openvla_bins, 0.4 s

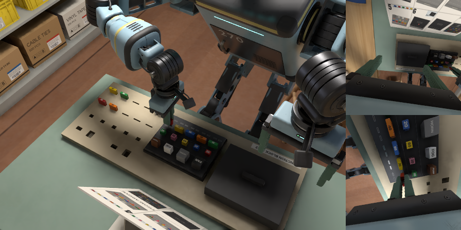R -13 12 968, 3 64 77, -52 66 -54, 8. L 227 90 613, 3 64 77, -79 -46 41, 110. Camera 819, -3 -64 -76

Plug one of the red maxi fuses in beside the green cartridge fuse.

128 130 131 128 128 128 0 128 128 128 128 128 128 255
